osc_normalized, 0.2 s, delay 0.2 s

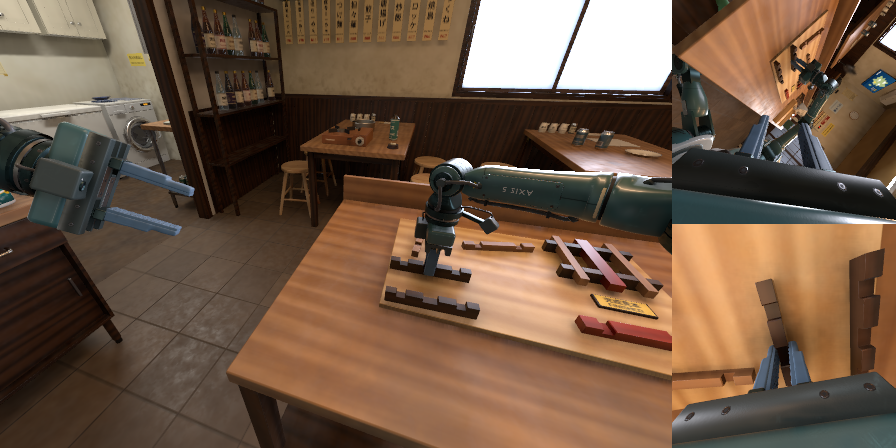R 507 -324 33, -1 2 -100, -87 49 2, 15. L 444 112 262, -10 -89 -44, 36 -44 82, 42. Base. Head -13 31. Camera 117 -20 414, 84 -19 -51, -22 -97 0

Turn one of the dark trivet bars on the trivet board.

[0.002, 0.001, -0.003, 0.000, -0.005, 0.000, 0.46, 0.000, 0.000, 0.000, 0.000, 0.000, 0.000, 0.24, 0.000, 0.000, 0.000, 0.000, 0.000]
